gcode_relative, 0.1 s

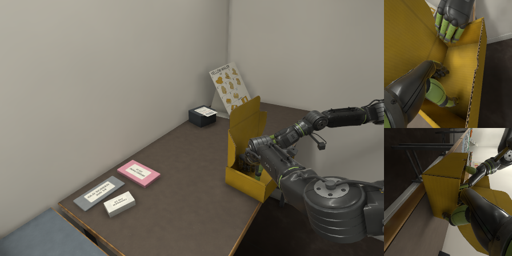R 515 -222 849, 77 -13 -62, 18 98 1, 3, tips 17 39 124, 26 58 126, 4 58 125, -12 57 122, -27 55 109. L 532 -59 824, -1 0 -100, -40 91 1, 71, tips 15 -4 124, 21 -90 125, 4 -89 125, -12 -90 121, -28 -91 109. Base. Camera 422 644 1396, 41 -79 -46, -90 -44 -4

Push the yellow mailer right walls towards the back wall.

T1 G91 G1 X1.5 Y-0.7 Z0.3 A0.0 B0.0 C0.0 S0.0
T2 G91 G1 X3.1 Y0.7 Z0.9 A0.0 B0.0 C1.5 S70.3
